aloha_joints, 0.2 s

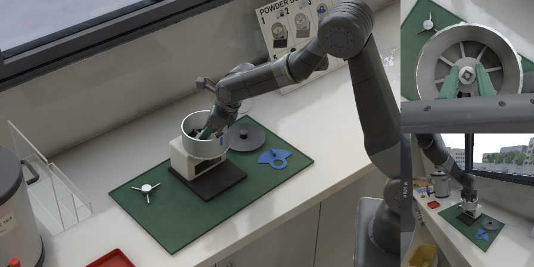R joints 14 35 89 12 29 158, 607 -178 165, 48 -2 -88, -2 -100 0, 26. Torso joints 511. Camera 276 1210 1367, 18 -74 -64, -98 -21 -4
[0.243, 0.603, 1.554, 0.212, 0.498, 2.761, 0.23, 0.511]

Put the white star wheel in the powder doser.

[0.243, 0.611, 1.557, 0.219, 0.488, 2.754, 0.00, 0.511]
